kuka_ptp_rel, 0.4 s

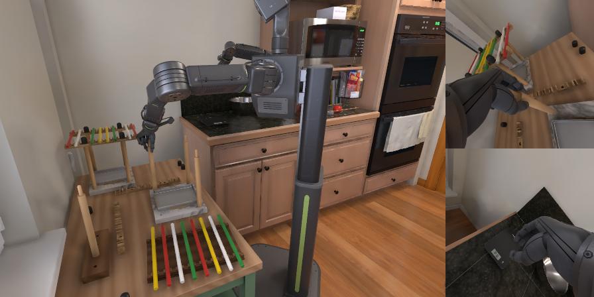R joints 137 80 -122 110 71 -81 57, 492 -430 472, 0 0 -100, 88 -48 0, 18, tips 13 24 104, 20 55 105, 5 55 105, -9 34 55, -18 33 50. L joints 97 54 -123 101 62 -31 43, 556 226 234, -1 -1 -100, -92 39 1, 13, tips 12 -27 105, 20 -51 106, 6 -52 105, -9 -36 47, -18 -35 43. Torso joints 839. Base. Camera -127 1068 614, 35 -87 -35, -93 -37 -2

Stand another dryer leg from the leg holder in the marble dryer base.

R: PTP_REL {A1 0.19, A2 -0.28, A3 0.17, A4 -0.25, A5 0.30, A6 -0.27, A7 -0.14}
R: GRIP(18.2)
L: PTP_REL {A1 -11.70, A2 -0.05, A3 17.17, A4 -13.52, A5 45.32, A6 -12.76, A7 -73.70}
L: GRIP(0.5)
SET_torso({t1 -2.9})
